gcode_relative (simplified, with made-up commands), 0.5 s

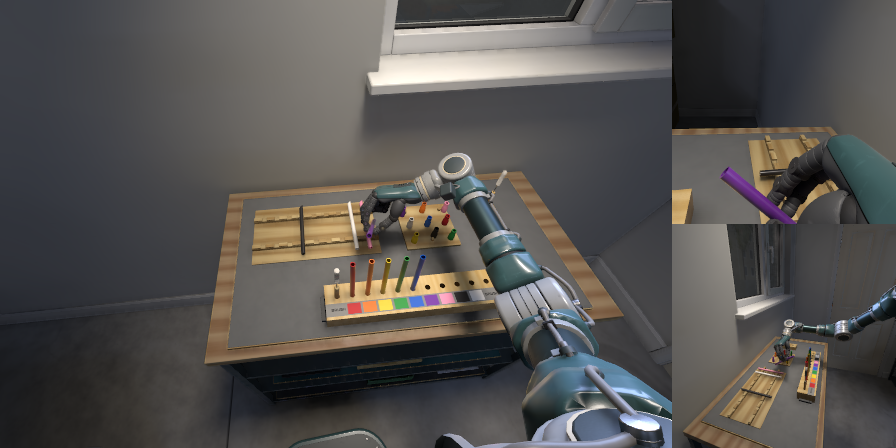R 542 -178 141, -33 48 -81, 55 80 25, 7, tips 15 36 124, 24 58 125, 6 57 125, -10 42 56, -22 42 51. Base. Head -10 52. Camera 128 -18 716, 60 -11 -79, -17 -98 0

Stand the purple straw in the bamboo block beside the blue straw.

G91 G1 X-39.1 Y-52.9 Z20.6 A9.9 B15.2 C-9.2 S0.0
